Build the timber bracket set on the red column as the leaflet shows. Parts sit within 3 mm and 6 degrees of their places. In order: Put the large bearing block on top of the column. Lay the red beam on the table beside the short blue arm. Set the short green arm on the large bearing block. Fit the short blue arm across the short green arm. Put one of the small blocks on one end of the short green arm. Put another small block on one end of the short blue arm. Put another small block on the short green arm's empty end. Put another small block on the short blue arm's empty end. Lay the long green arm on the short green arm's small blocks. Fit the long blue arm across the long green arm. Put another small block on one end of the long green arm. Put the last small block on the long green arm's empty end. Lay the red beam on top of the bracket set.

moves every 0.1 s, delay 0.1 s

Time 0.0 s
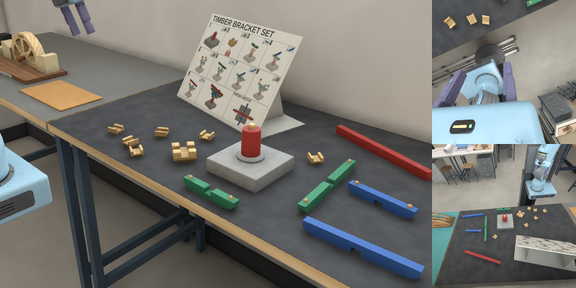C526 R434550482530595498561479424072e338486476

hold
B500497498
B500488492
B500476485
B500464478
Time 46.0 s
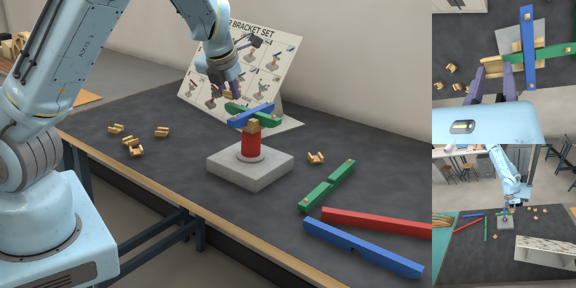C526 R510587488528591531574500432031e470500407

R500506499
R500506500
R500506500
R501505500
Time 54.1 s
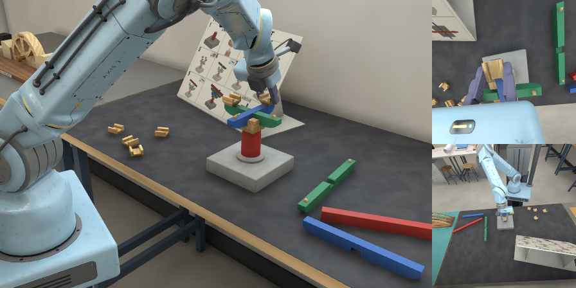C526 R533591490531589534574500432031e485512406

hold
hold
hold
R501497500
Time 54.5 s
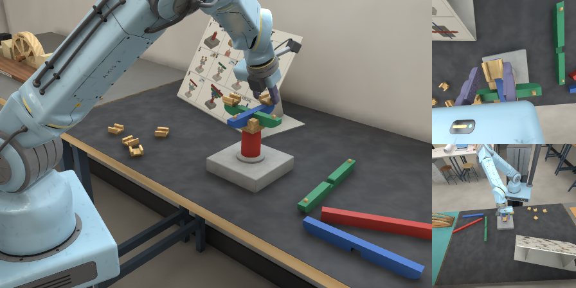C526 R533591490531589534573500432042e485512406

R502491499
R500484499500499500506
R495478501
R484480508500497500500
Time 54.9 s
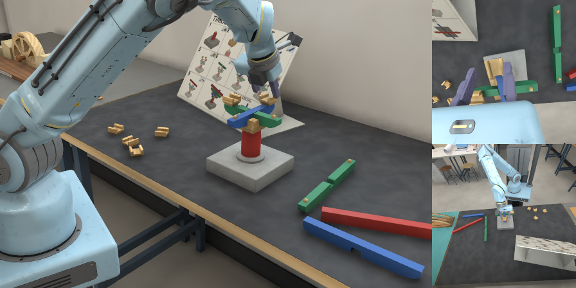C526 R533584490531589534574500433048e483510404

R468489517499492501500
R457499523498488501500e496495507
R453507525499487501500
R451513525499486501500
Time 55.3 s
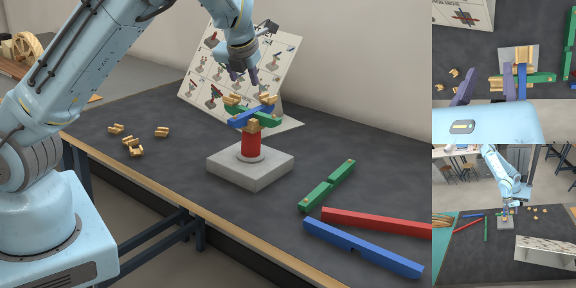C526 R516583499524590537583500445048e480507407

R450516525498486501500
R453518524498487501500
R454521524498486501500e506504524
R454523524499486501500e508507527
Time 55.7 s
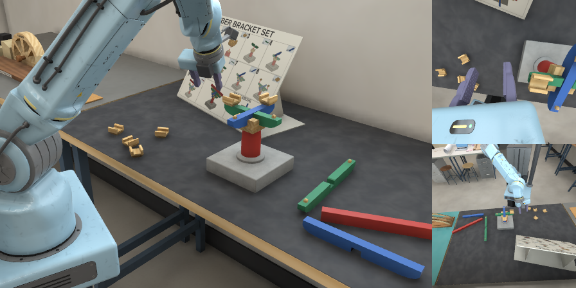C526 R495590510515591539593500464048e481507417

R455525522499486501500e507508530
R456529522499489501500e504506536
R460531521499494500500e498504542
R464535519e495505545
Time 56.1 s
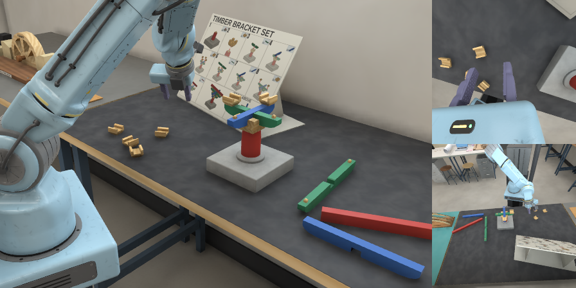C526 R476603519509592539598500479048e482509433

R468540516e497510545
R478537511
R487530506
R495518502
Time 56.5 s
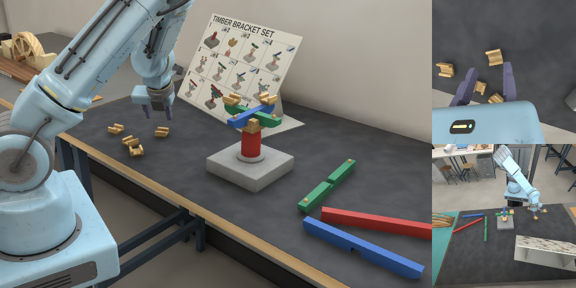C526 R466618524509592539598499479048e482515449

hold
R500501500
hold
hold
R502506502500499501500
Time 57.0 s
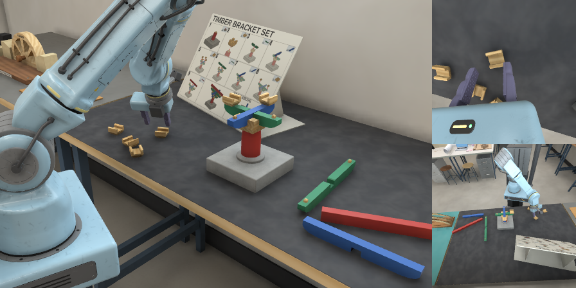C526 R466620525509592539598500479048e483516451

R503512504
R503516504500499500500
R500517502500499500500
R499514500
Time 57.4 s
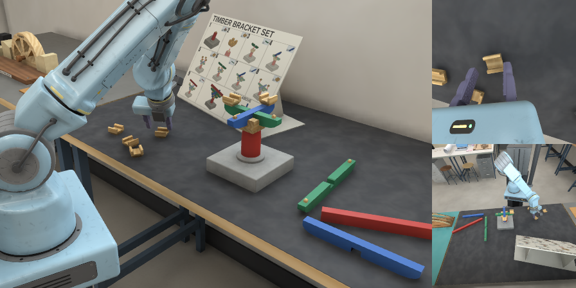C526 R466626526508592539598500480048e486521454

R499509500500500500478
R498504500e505507501
R498502500e504505500
Re501501500
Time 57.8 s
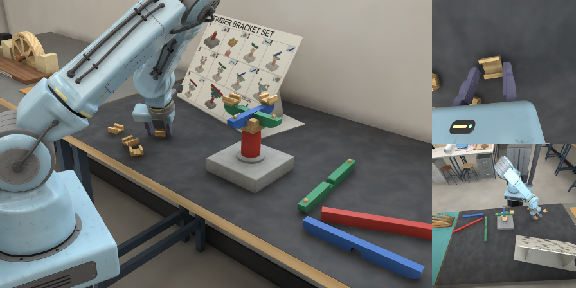C526 R466629526507592539598500480033e489524455

hold
hold
R500500500500500500493
R500500500500500500504
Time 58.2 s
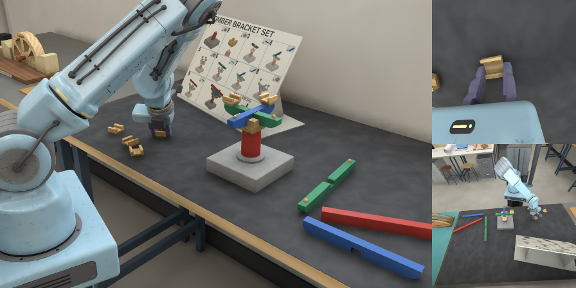C526 R466629526507592539598500480031e488524455

hold
hold
R500491500
R501481497
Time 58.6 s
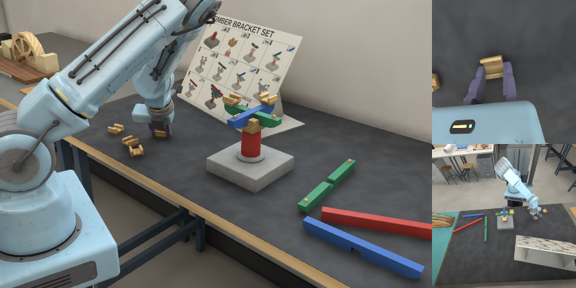C526 R466629526507592539598500480031e487523454

R504473487500502500500
R510468477500505500500e483469468
R515466469500507500500e482467460
R518468465500507500500e479469457
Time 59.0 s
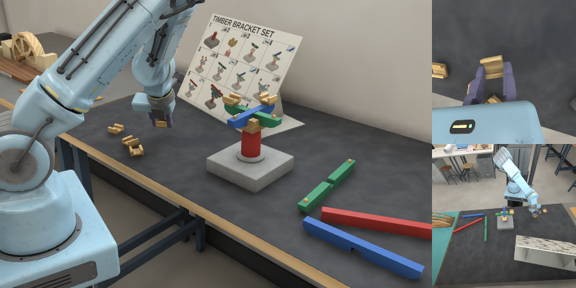C526 R469616519510592539597500476031e480510441

R521470464500508500500e479473456
R524471464500508500500e481479454
R526472466500508500500e485485454
R528473466500508500500
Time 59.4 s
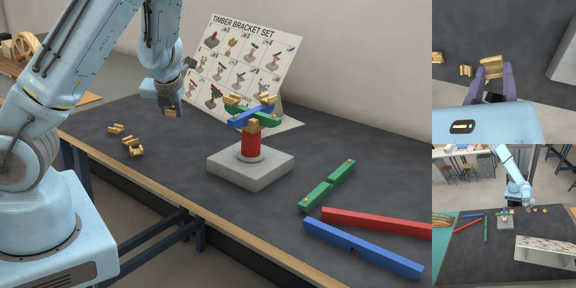C526 R478603503514592538593500464031e472500421

R530474467499508500500
R532475469499508500500
R535476470500508500500
R537477471500508500500e500507462
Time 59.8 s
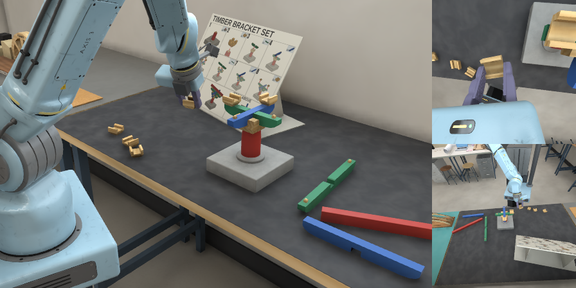C526 R493590487519592535588501452031e468499403

R540478472500508500500e502509467
R541480474500508500500
R543482476499508500500
R546486477499508500500
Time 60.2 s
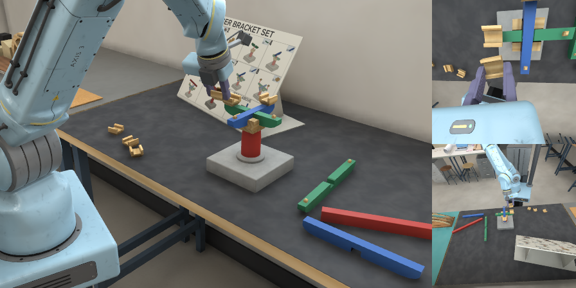C526 R509582477522592533582501443031e469503390

R547492481500508499500
R544499485500507499500
R534510490500505500500
R524518494500504500500
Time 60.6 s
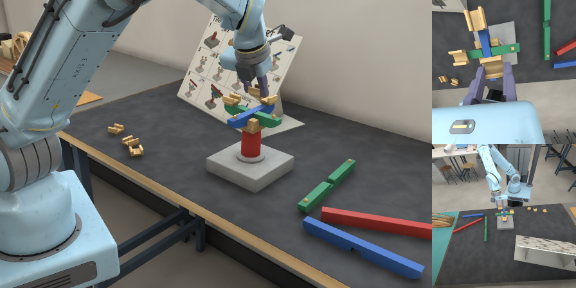C526 R530581469525592530575501434031e475508388

R512518497
R504515500
R500508500
hold
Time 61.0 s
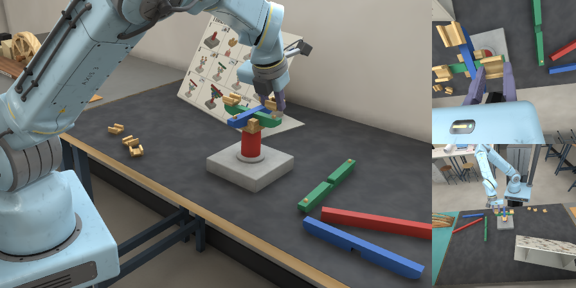C526 R533587468526592530574501433031e478510389

hold
hold
R500503499e502503498
R500505499e503503498
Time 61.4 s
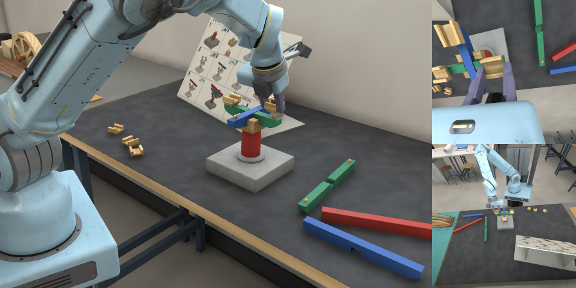C526 R533587468526592530574501433031e479511389

R501506499e502502499
R500506500e502501500
R500506500e502502500
R500504500e501501500
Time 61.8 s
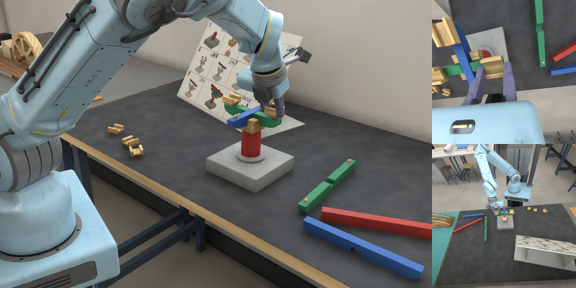C526 R533590468526592530574501433031e480511389

R500503500e501501500
hold
hold
hold
R500499500500501500511
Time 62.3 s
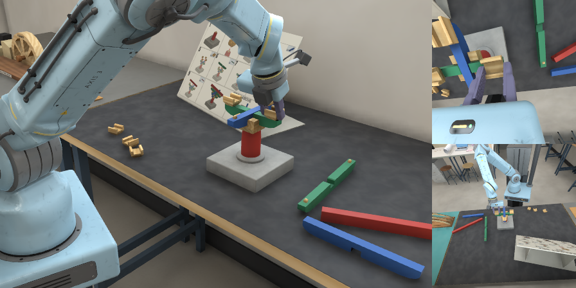C526 R533591468526592530574501433031e480512389

hold
hold
hold
R500498500
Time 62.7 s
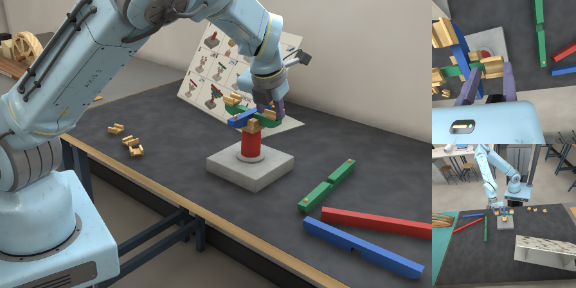C526 R533591468526592529573501432042e480511389

R501493499
R500487498500500499506
R496483498
R485484498500497500500
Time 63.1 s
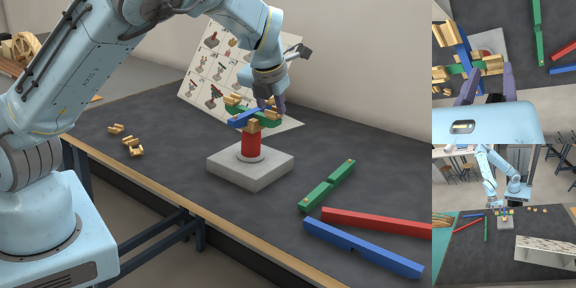C526 R532585467527592530574500433048e477509388

R469489498499492501500
R457495499498488502500e484494486
R451499503498486501500e486495487
R449502506498485501500
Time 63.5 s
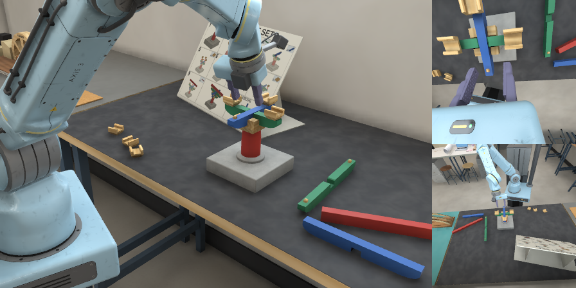C526 R515582467521592532583500445048e470506383

R448504509498485502500
R448507513498485502500
R450509516498484501500
R451510518498484501500
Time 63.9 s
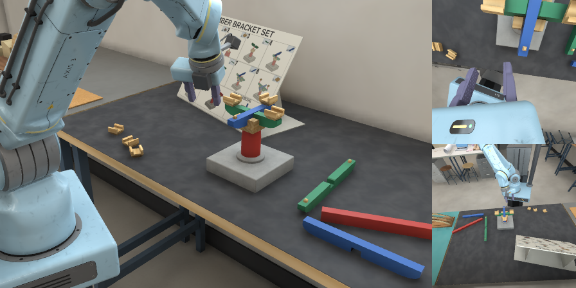C526 R493585472512594533594500466048e467504384

R454512520498485501500
R455515523498485501500
R458518525498485501500e513499533
R460520526498485500500e516501539
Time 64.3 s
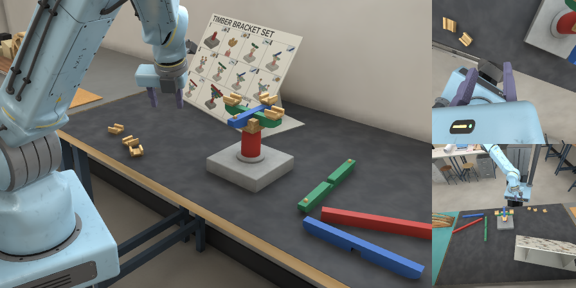C526 R474591482504595532599500488048e470502395

R463523528498484500500e516502546
R467527528498484500500e521508549
R472531527498485500500e524515551
R476535523498486500500e524519552
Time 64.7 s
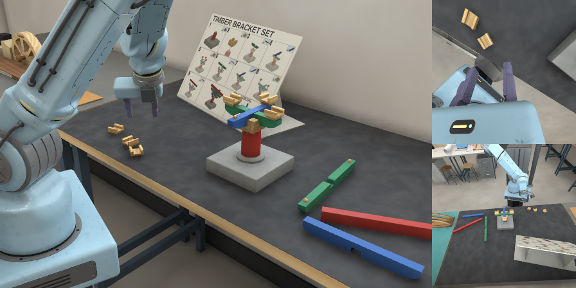C526 R459603494497596529599499511048e479505416

R482540519498485500500e523523550
R488538514498488500500e520524541
R494530508499493500500
R498519503500497500500
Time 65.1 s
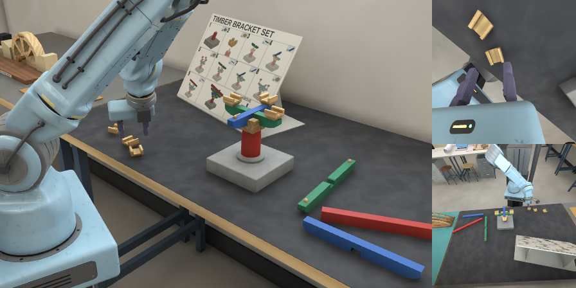C526 R453619500493597525596500528048e487514434

hold
R500501500
hold
hold
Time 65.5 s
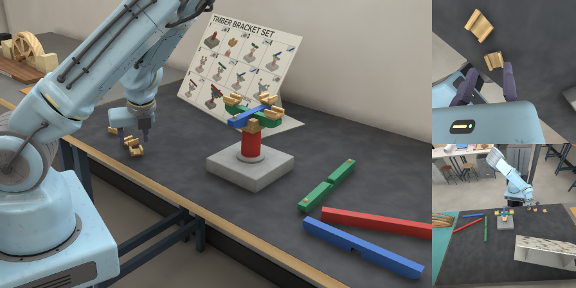C526 R453621500493596525596500528048e488516436

R499505502500498500500
R498510503500496500500
R499515503500496500500
R500516501
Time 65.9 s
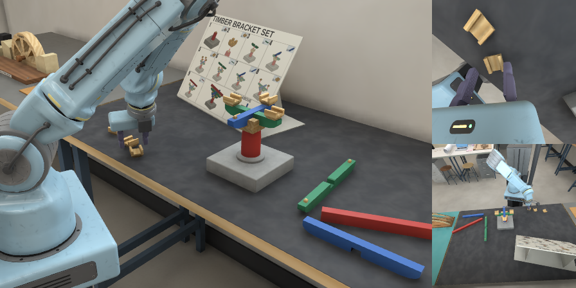C526 R453625501492596525595500533048e490519439

R499514500e509513508
R498510499499500500478
R498505499
R499501500500500500500
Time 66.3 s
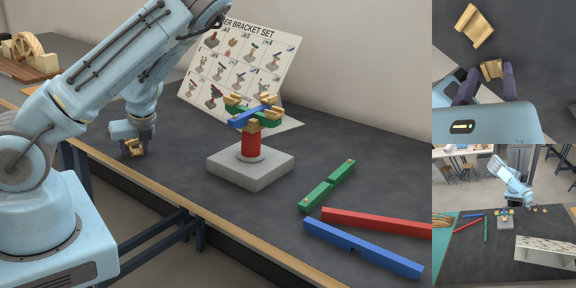C526 R452629501492597524594500533035e492523442

R499500499
hold
hold
R500500500500500500493
R500498500500500500504
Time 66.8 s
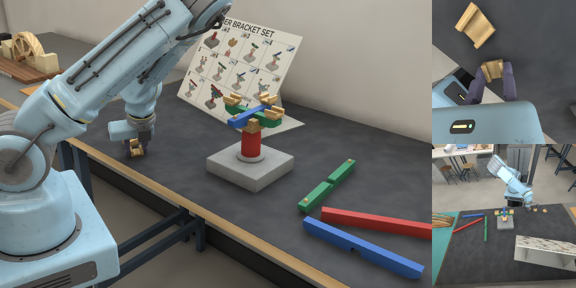C526 R452629501492597524594500533031e493523442

R501490500
R503481498500501500500
R511473494500507500500e486477475
R520468490500514500500e484474465
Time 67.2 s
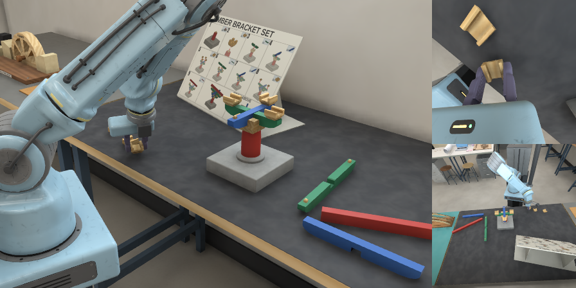C526 R453623500492597524595500531031e488516436

R527469486500517500500
R531471484500518500500
R534473482500519500500
R535474481500519500500
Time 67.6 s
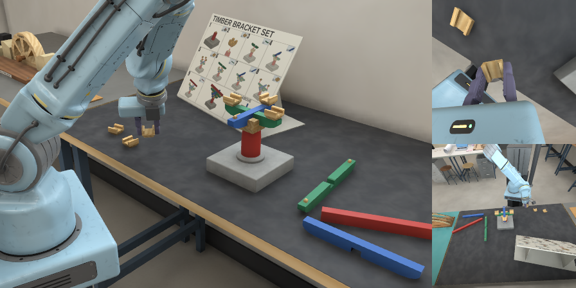C526 R465610494499597526600500505031e480506418

R536475481500519500500e485490465
R536476481500519500500e486492468
R536477480500519500500
R536479480500518500500
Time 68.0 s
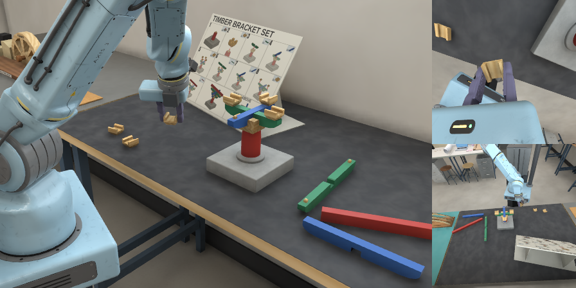C526 R481599485506597525597501476031e473502404

R537480480500518500500
R538480480500519500500
R538480479500519499500
R538482479500519499500
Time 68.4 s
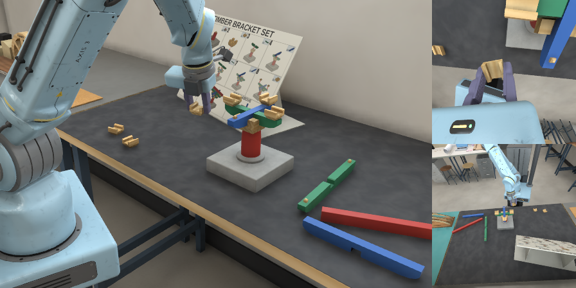C526 R499589475513597522585501447031e467499397

R535487481500516500500
R530492484500512500500
R519501489499507500500
R508508495
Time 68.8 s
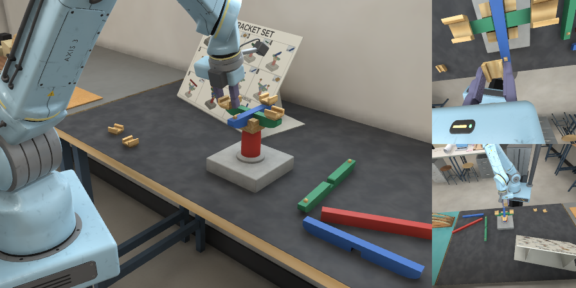C526 R511585468517597519574501433031e466499396

R502507500
hold
hold
R500503499
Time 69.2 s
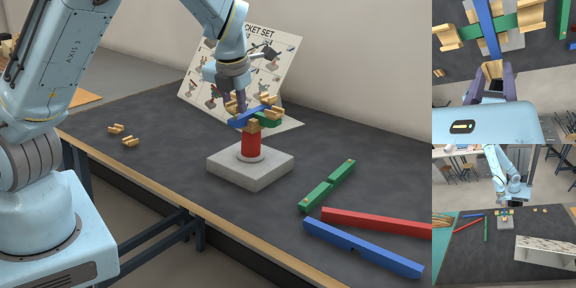C526 R512587468517597519573500432031e467500396

R500505498501499500500e504504495
R500506499e504504495
R500506500e503503499
R500506501e503502501
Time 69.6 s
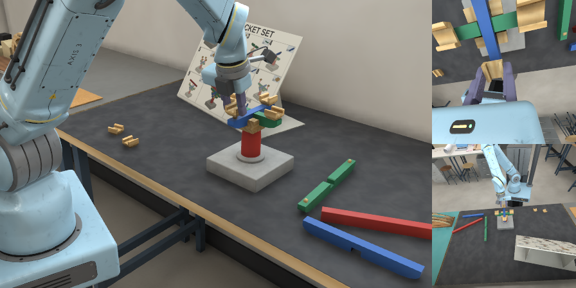C526 R512589467517597520574501433031e469501395

R500505500e502501500
Re501500500
hold
hold
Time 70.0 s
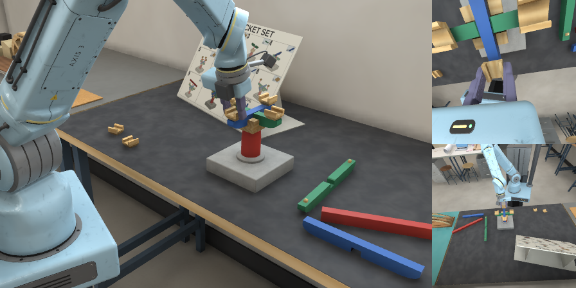C526 R512591468517597520574501433031e469502395

hold
R500500500500500500511
hold
hold
hold
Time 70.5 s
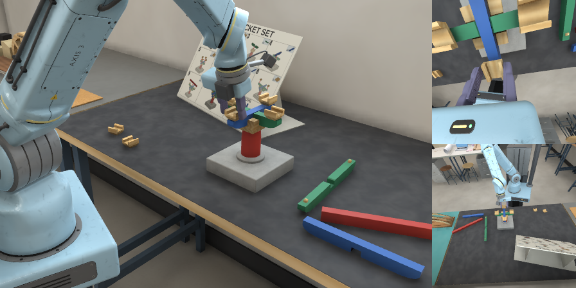C526 R512591468517597520574501433042e469502395

R500497499
R501492498
R503485497500500500493
R504479495
